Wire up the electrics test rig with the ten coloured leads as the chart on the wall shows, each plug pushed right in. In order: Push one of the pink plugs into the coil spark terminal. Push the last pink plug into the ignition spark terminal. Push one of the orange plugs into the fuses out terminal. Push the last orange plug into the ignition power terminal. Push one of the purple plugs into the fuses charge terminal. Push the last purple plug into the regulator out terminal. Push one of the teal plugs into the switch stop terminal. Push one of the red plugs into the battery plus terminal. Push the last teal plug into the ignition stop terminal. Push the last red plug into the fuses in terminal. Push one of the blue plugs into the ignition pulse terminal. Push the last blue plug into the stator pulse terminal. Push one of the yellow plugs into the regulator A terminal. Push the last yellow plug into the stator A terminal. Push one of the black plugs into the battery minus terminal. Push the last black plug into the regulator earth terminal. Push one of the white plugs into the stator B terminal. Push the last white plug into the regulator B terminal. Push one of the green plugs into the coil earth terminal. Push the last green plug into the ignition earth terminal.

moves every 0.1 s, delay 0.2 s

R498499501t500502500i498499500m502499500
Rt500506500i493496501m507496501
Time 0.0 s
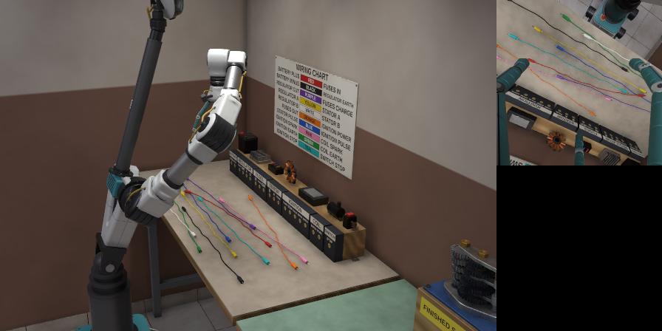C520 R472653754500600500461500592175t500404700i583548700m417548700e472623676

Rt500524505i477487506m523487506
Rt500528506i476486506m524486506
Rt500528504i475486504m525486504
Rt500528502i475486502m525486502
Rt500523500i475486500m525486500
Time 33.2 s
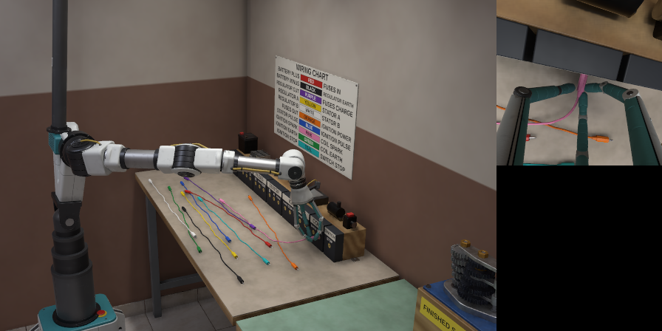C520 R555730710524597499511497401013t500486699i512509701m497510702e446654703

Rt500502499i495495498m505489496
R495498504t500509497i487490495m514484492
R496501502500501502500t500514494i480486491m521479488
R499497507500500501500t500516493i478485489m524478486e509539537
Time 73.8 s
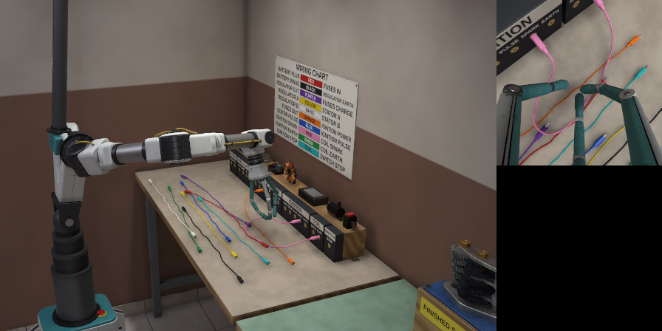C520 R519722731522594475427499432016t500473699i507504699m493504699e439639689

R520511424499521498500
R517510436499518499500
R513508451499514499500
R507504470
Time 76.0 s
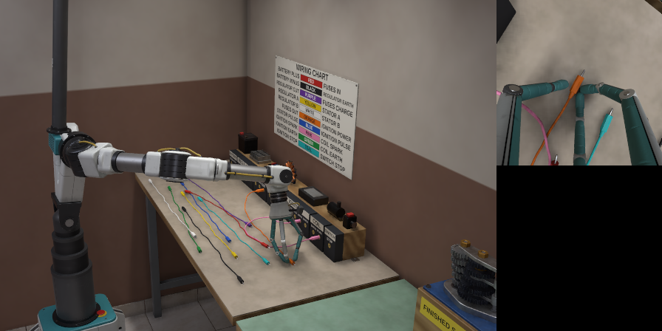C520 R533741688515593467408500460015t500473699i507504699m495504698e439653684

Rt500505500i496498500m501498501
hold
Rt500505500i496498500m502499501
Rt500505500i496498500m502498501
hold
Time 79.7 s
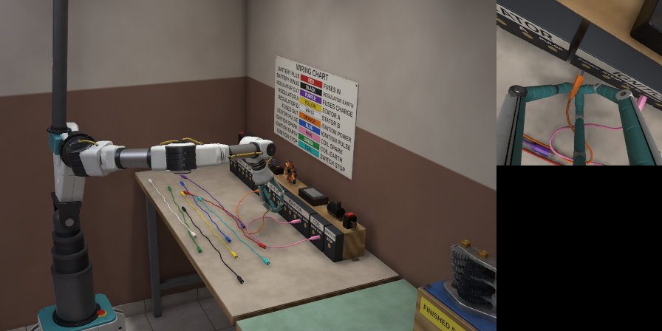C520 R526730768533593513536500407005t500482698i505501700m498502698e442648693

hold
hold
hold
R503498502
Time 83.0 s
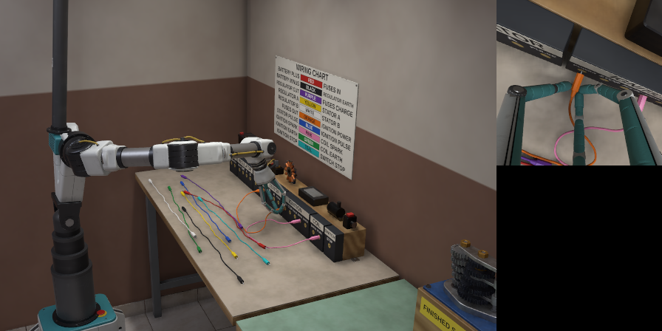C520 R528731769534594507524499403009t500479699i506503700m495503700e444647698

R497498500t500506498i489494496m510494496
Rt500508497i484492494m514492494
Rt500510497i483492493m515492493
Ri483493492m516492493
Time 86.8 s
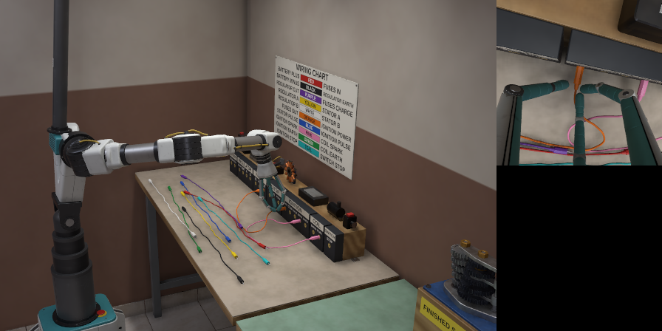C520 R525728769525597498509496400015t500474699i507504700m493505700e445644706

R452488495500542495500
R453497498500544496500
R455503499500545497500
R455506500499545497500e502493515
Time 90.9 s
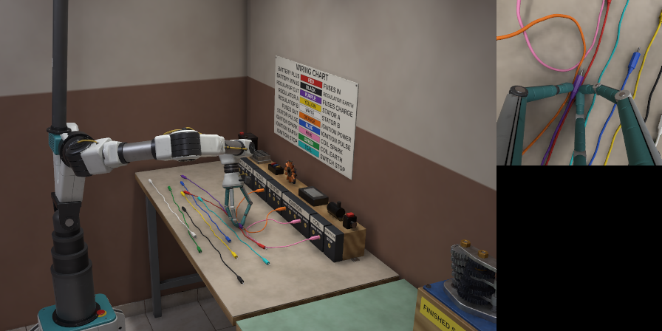C520 R488740757511594466405500469004t500483698i505501701m499502699e445642705

hold
hold
R499498500t500518494
R499496501500499500500
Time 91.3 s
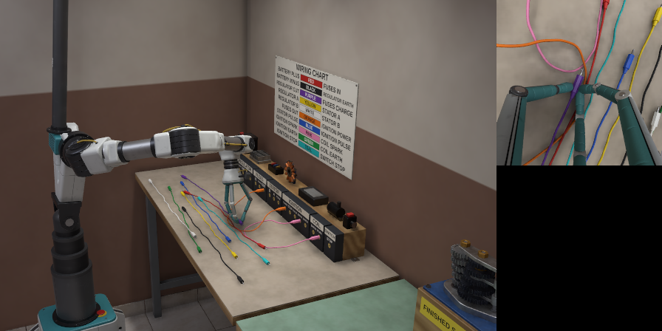C520 R488737757511594466405500469004t500482698i505501701m498502699e444639705

R499488503500496500500
R499479508500491500500
R498475516500482500500
R498478523499473500500
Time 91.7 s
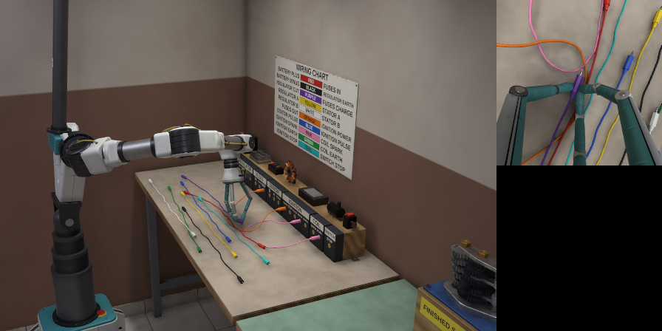C520 R488735757512594467406500467004t500482698i505501701m498502699e444639705

R498483529499466500500
R500485531500463500500
R500486532500462500500
R500487532500462500500t500519494i471485485m523486488e498493501
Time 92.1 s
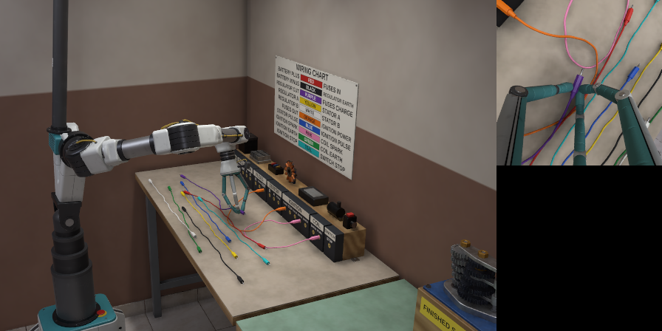C520 R489729765521593471419500441004t500482698i505501701m498502699e443636705

R501488535500462500500t500518494i473486486m521486489
R502488538500462500500
R503490544501462500500
R504492550501462500500
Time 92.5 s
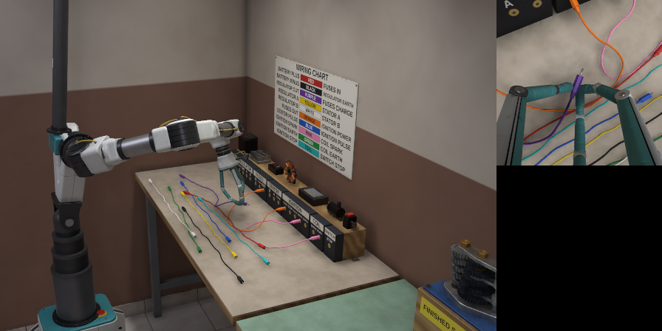C520 R490725776530593482451499413004t500482698i505501701m498502699e443633707

R505495559501463499500
R506497567501463499500
R506499572500464499500
R507501573500466500500e506511543
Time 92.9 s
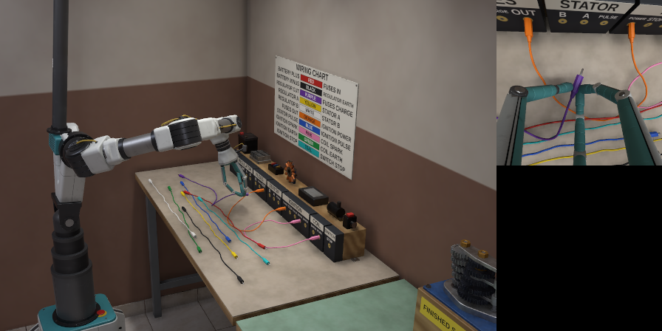C520 R492723793535594496490500400004t500482698i505501701m498502699e444633711

R510506567500471500500e506517543
R514512557501476499500e505520538
R517518540501484499500t500520493i470484484m524485487
R519520524t500523492i467482481m527483484
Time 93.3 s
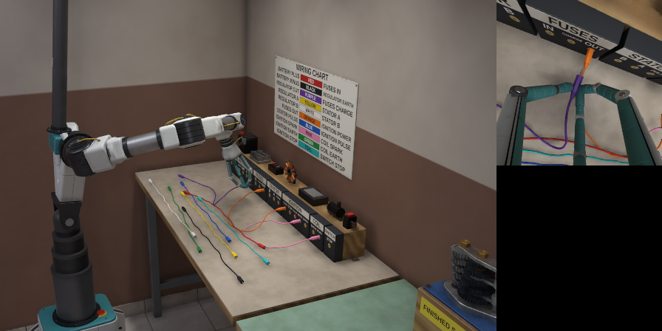C520 R495724817534594509526499404004t500482698i505501701m498502699e446636725

R513514511t500518494i473486486m521486489
hold
hold
R499499501
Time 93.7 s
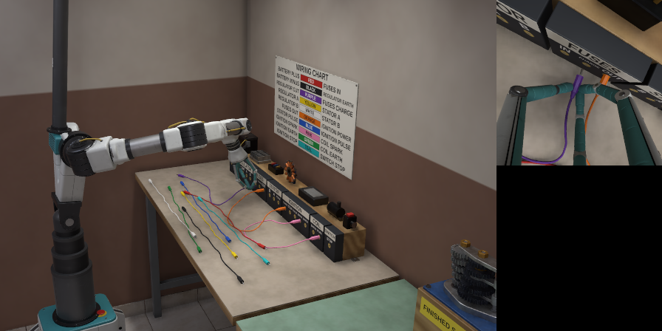C520 R501730825533594513536500407004t500482698i505501701m498502699e447643733

hold
hold
hold
hold
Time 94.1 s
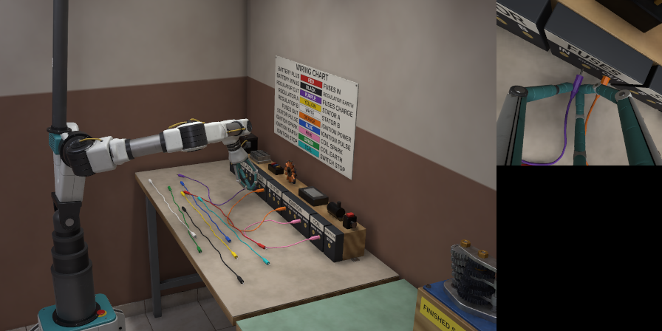C520 R501730826533593513537500407004t500482698i505501701m498502699e447643734

R499498501500502500500t500520493i471485484m523485487
R499498501500504500500t500521493i469484483m525484486
R499498501500505500500
R499498502500505500500i468483483
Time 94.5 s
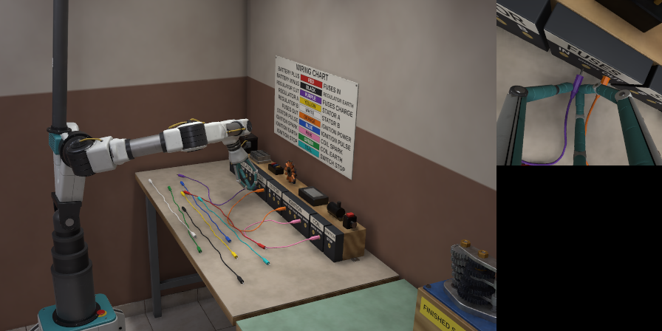C520 R501730826533593513536500407004t500482698i505501701m498502699e447643734

R499498502500505500500
R501499503500505500500
R504499503
R507499504
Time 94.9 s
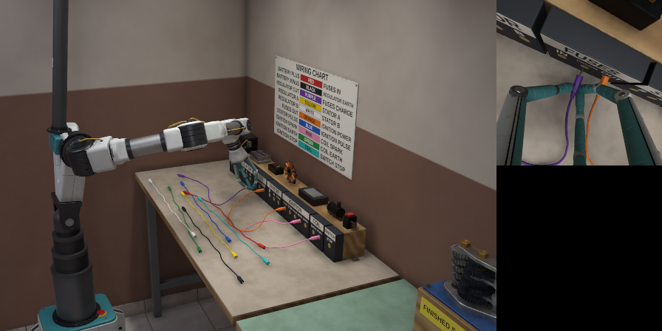C520 R501730826534593511530500405004t500482698i505501701m499502699e447643735

R510499505
R510499505500501499500
R506501503501500495500t500524491i465481480m529482483
R499503500502500492500t500527490i462479477m533480480
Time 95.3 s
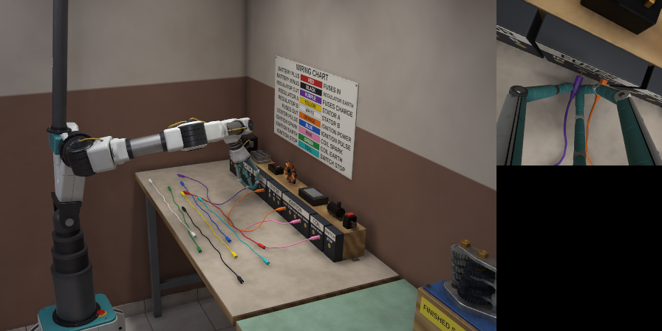C520 R503730827534594510528500404004t500482698i504501701m498502699e447644738

R498502499502500492500t500530488i460477474m537478477
R498501499
R499501500501500497500
hold
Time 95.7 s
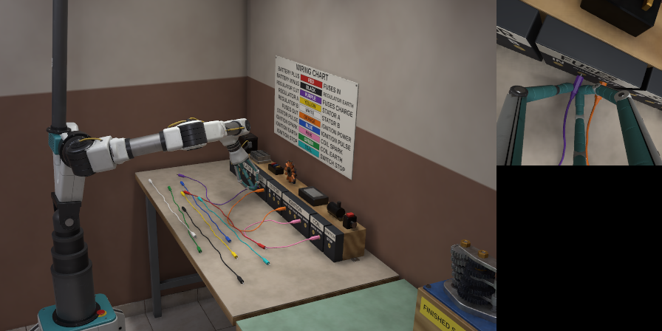C520 R504731827540591511528500404003t500483698i504501701m498502699e447643737

R500499500
hold
hold
Rt500489500i504503499m495502501
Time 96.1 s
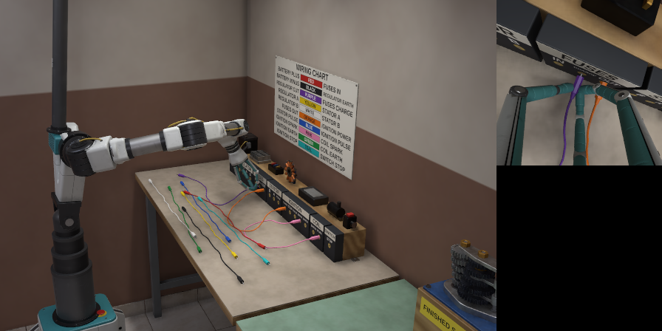C520 R504731827541590512528500404003t500483698i504502701m498503699e447643736

hold
Rt500489500
Rt500495501
Rt500500501m499500500
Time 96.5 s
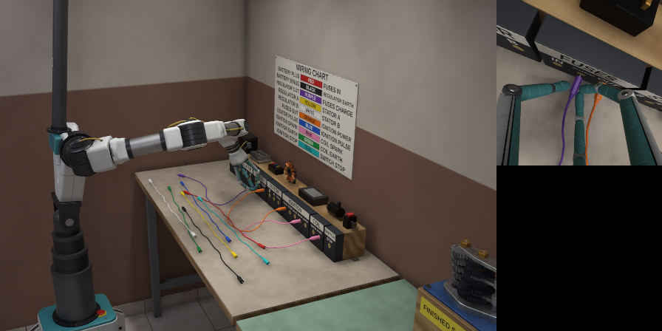C520 R505731827541590512528500404014t500474698i507504700m494504699e447643736

Rt500502501
Rt500502501
hold
hold
hold
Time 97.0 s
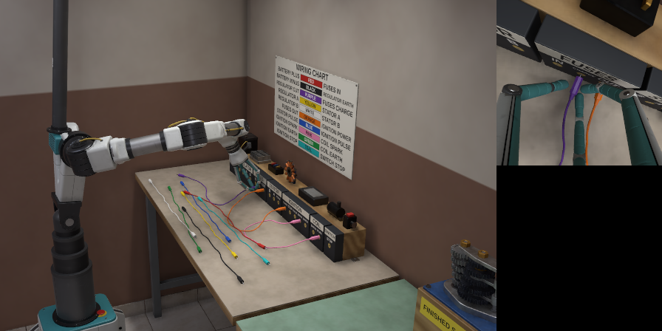C520 R504731827541590512528500404016t500473699i508504700m493504699e447643736

R496498501497506506500t500502500i497498500m502499500
R493498501495511511500t500504500i495497500m504497500
R490498503494515516500t500504500
R489498502494514516500t500504500i496498500m504498500
R491498502496510512500t500504500i498499499
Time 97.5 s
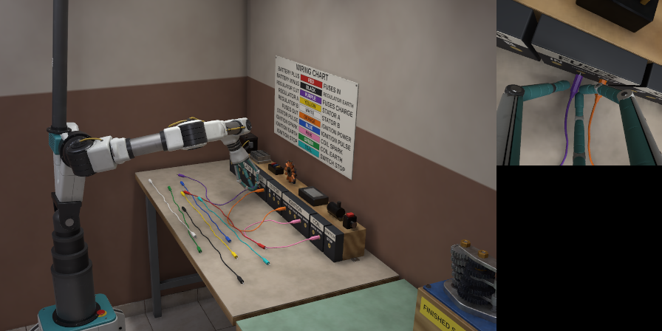C520 R503731827536593507521499402011t500476699i505503700m494503700e446643739

R494498501498506507500t500504500
Rt500504500
Rt500504500m506497499
Rt500504500
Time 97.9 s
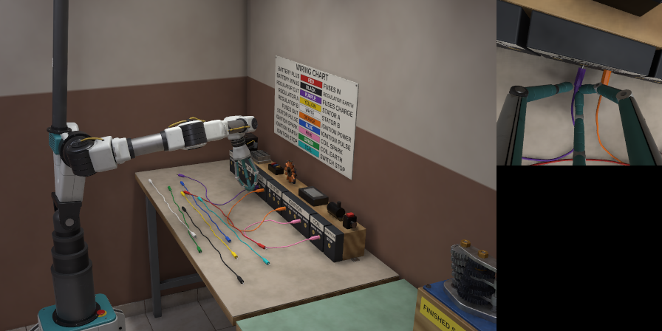C520 R500731827523597499511497401007t500482699i506502700m496502700e446646747

Rt500504500i497500499
Rt500501500i495499499
R499498500t500506498i489495496m511493495
R500497500t500508497i486493494m513492493
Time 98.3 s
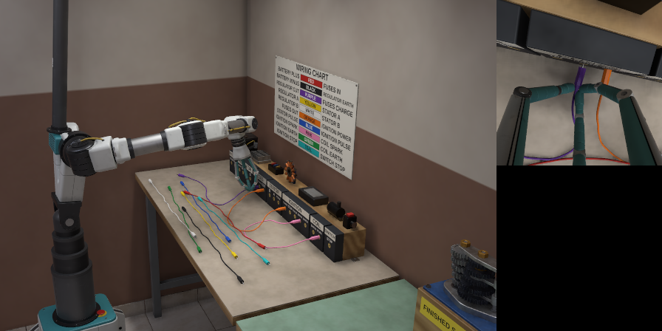C520 R500731827523597499510497401004t500485700i507503701m497502701e446646747

R501496500t500508497i486493494m514492493
R504496501t500509497i484493493m516491492
R508497502t500511496i482492492m518490491
R511497503t500512496i481490491m521489490
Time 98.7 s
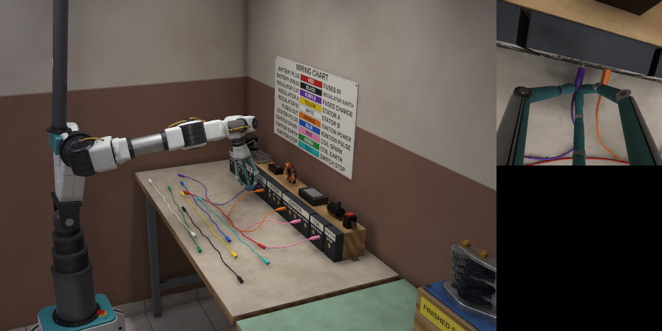C520 R500731827523597499510497401002t500486699i505501700m497501700e445646747

R514498504t500514495i480489490m523487489
R516498504t500515495i478487489m526485487
R516498503i479487489
R506499501
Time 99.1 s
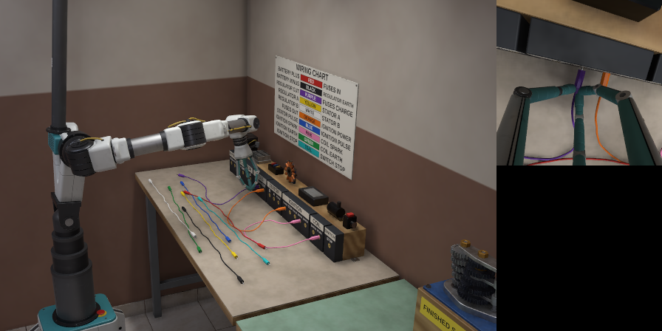C520 R502731827522598499511496401001t500488698i503503700m495503701e445647749

R498499498
R496500498
hold
hold
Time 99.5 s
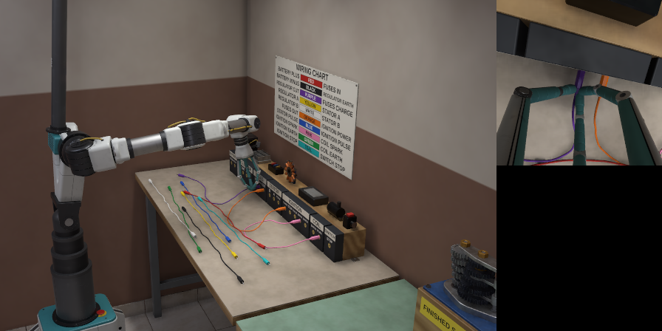C520 R502731827522597499511497401001t500488698i503503700m496503701e445647750

hold
hold
Rt500495499i504502500m496502499
Rt500497498
Rt500497498m496502499
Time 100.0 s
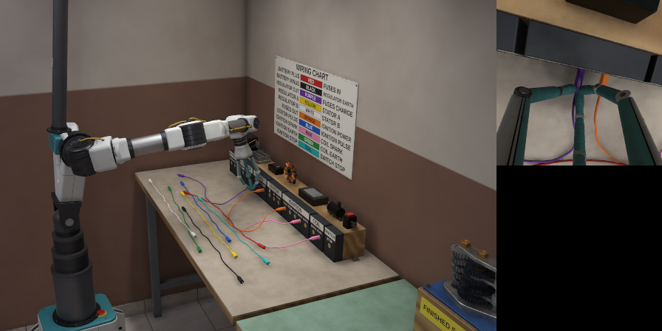C520 R502731827523597499510497401001t500488698i504502700m497503701e445647748

Rt500494500
Rt500490502i502501500
hold
Rt500497501i501500500
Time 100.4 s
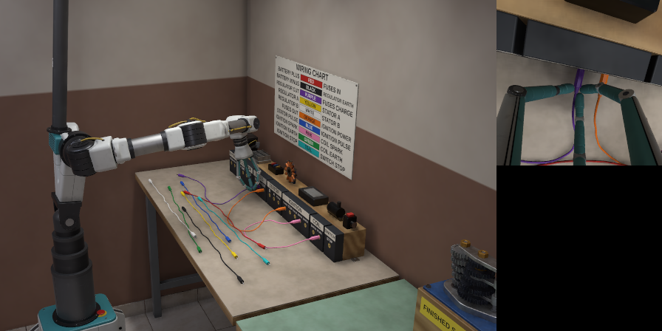C520 R502731827523597499510497401010t500483696i507504700m493505700e445647748

Rt500501501i499500500
R498498500t500502500
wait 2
Rt500496502
hold
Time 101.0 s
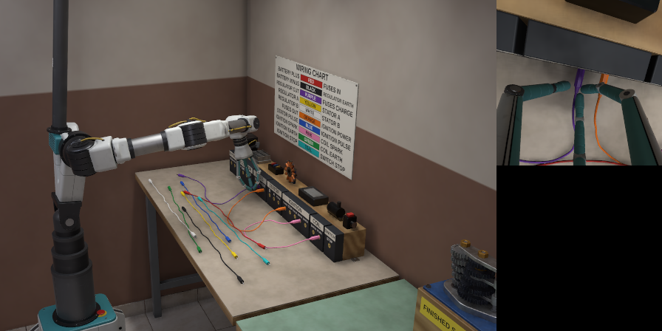C520 R502731827523597499510497401014t500477698i508505700m493505700e445647748

Rt500497501
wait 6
R492487498500497499500
R485476495500493498500
R477467494501481496500
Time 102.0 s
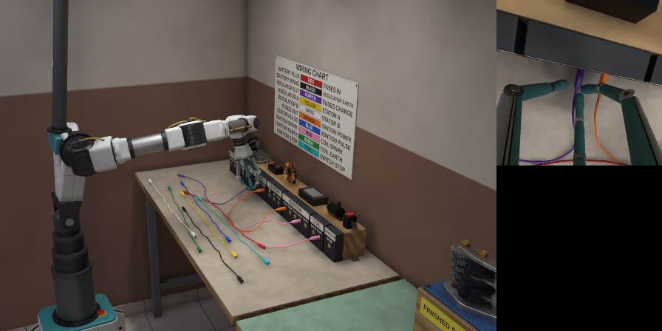C520 R502731827523597499510497401017t500473700i507505700m493505700e445647748

R471468495501470495500e501477461
R465476506502461495500
R460485518502457496500
R456493532502455498500
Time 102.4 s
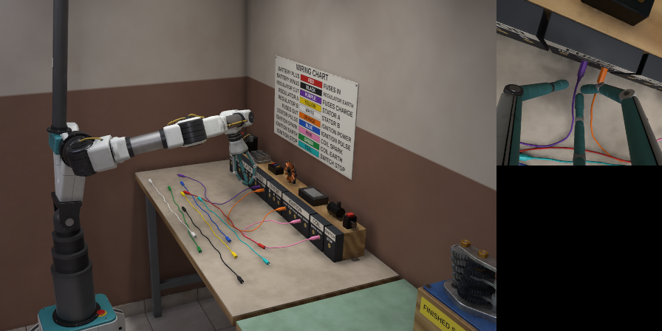C520 R497723826526596504526497404017t500473700i507505700m493505700e446640740

R455498540502454499500
R454501545502454499500
R454502547502454500500
R454502547502454500500
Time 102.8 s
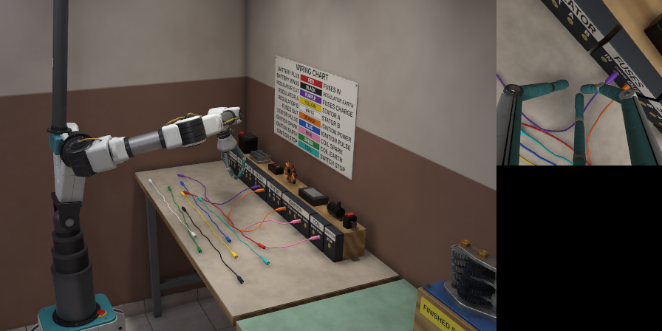C520 R484719835524595519568497427017t500473700i507505700m492505700e446639735

R454502548502454500500
R454503549502454500500e498521532
R454502549502454500500e495520537
R453503550502454501500
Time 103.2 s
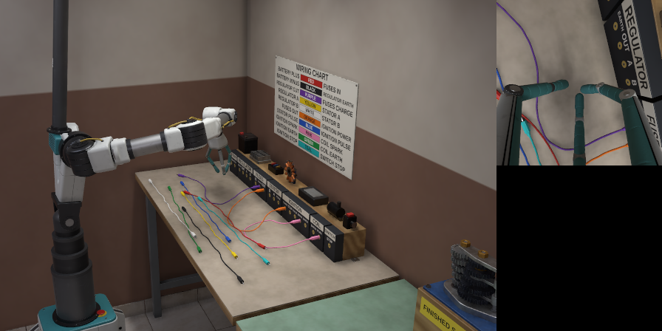C520 R469720850512595530595498470017t500473700i507505700m492505700e447645741

R453505550502453501500
R452507551502453501500
R452510551501454501500
R451511551501454501500
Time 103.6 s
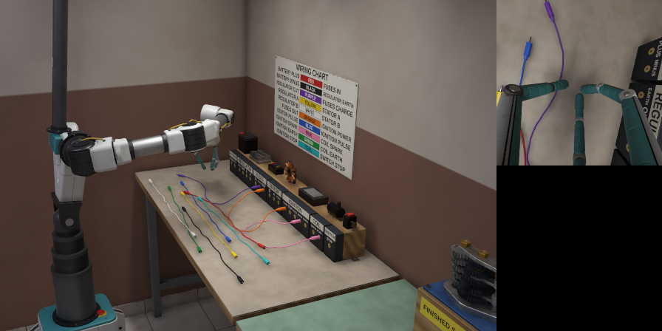C520 R453721867494594533598499521017t500473700i507505700m492505700e444651754

R452512550501456501500
R458511543501462501500
R466509533501470501500
R479505519501482500500
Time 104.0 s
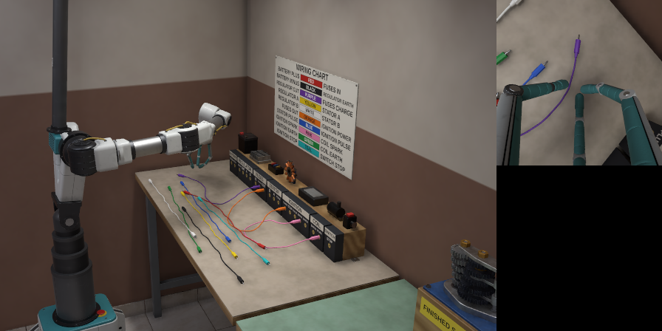C520 R437725883477594526575500566017t500473700i507505700m492505700e435659776

R489502509501491500500
hold
hold
hold
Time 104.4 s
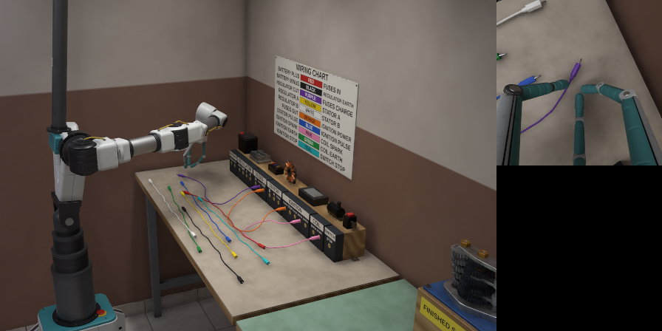C520 R428728891470593520555500583017t500473700i507505700m492505700e425662790

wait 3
R499499499
hold
R499500499
hold
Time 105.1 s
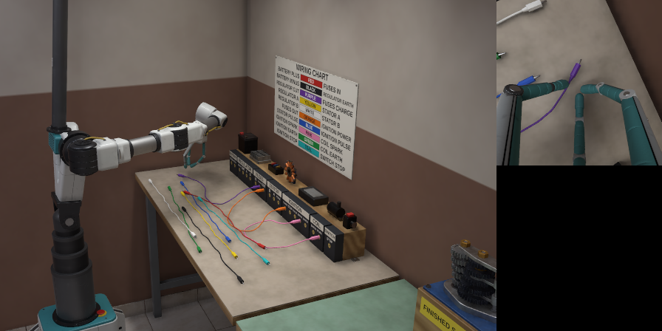C520 R428728891470593520555500584017t500473700i507505700m492505700e425662790

hold
R491508502
R483518505
R477528507499499499500
R476533508
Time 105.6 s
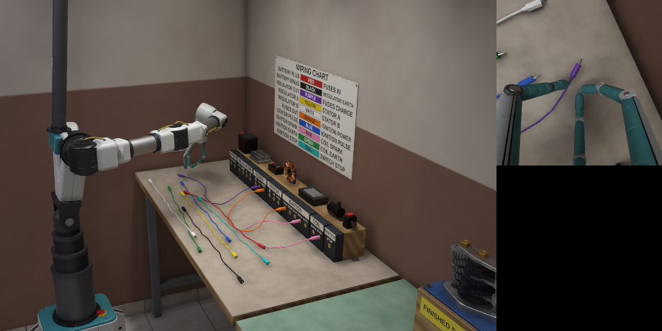C520 R428729891470593520555500584017t500473700i507505700m492505700e425662790

R482531506
R489525503
R496516501
hold
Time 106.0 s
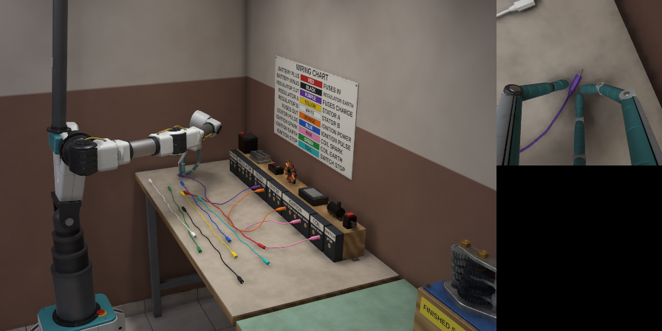C520 R421739893470594519554500584017t500473700i507505700m492505700e423667792

Rm497500501
Rm494501502
Rm492501503
Rm491501503
Rt500505500i496497500m502498501
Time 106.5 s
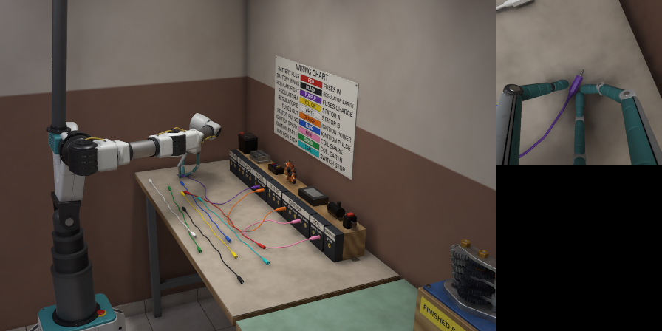C520 R421741894470593519554500584015t500473699i507505700m495504698e423669792

hold
Rt500505500i495497500
Rt500505500m502498501
Rt500505500
Rt500501500
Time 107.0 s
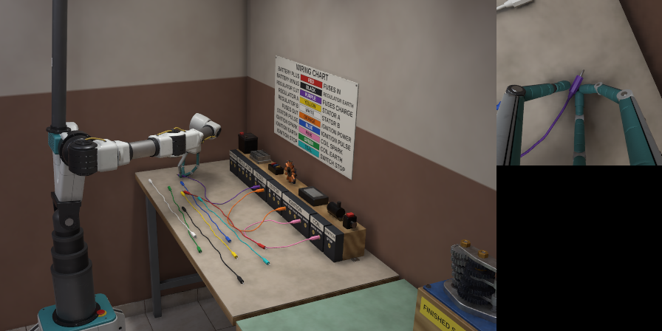C520 R421741893470593519554500584010t500477699i506503701m497503699e423669792

R498503500t500509497i484492493m510493495
Rt500519493i473486486m522487488
R498497499t500526490i464481479m531482481
R498485499
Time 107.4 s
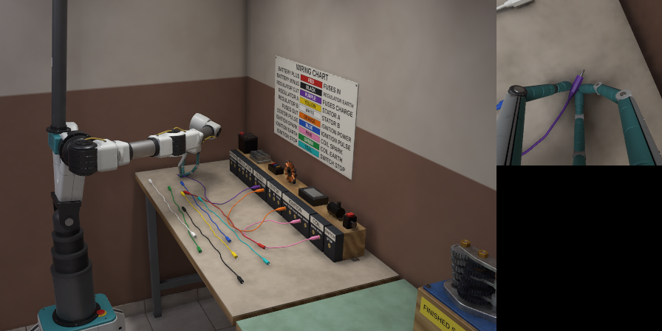C520 R421741893470593519554500584007t500479699i506502701m498502699e423669792

R501473498500504500500
R506464495500512500500t500516495i473486486m521487489
R513466491500522500500t500515495i474487486
R518475488500530500500
